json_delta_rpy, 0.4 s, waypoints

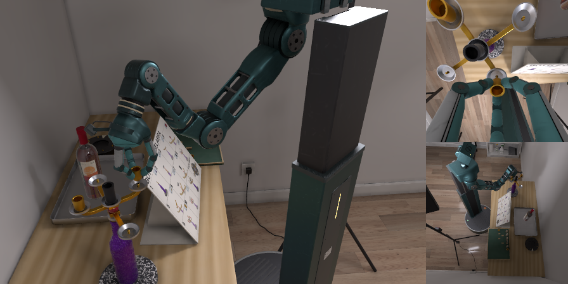R 151 492 376, 0 0 -100, 26 -96 0, 18, tips 0 -17 152, 15 9 152, -16 9 152. Base. Camera -511 856 901, 61 -59 -52, -70 -71 -2

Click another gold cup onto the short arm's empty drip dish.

{"arm": {"position": {"x": 1.0, "y": 0.2, "z": -22.7}, "rotation": {"roll": -0.3, "pitch": -0.3, "yaw": 0.0}, "grip": 0.02, "thumb": {"thumb_x": 0.0, "thumb_y": 23.9, "thumb_z": -13.9}, "index": {"index_x": -30.1, "index_y": -17.3, "index_z": -22.9}, "middle": {"middle_x": 30.0, "middle_y": -17.7, "middle_z": -22.8}}}
